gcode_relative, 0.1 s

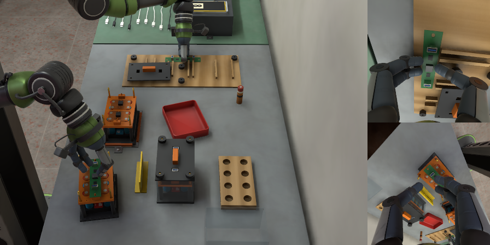R 338 -221 172, 0 0 -100, -94 34 0, 23, tips 0 -20 145, 12 19 147, -12 20 147. L 424 461 6, 0 0 -100, 19 -98 0, 20, tips 0 19 129, 12 -18 131, -12 -18 131. Base. Camera 685 -898 1004, -14 71 -69, 98 19 0

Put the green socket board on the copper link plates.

T1 G91 G1 X0.0 Y0.0 Z0.0 A0.0 B0.0 C0.0 S23.1
T2 G91 G1 X0.0 Y0.0 Z0.0 A0.0 B0.0 C0.0 S2.5
T2 M100 (middle) 0.0 0.9 -0.2
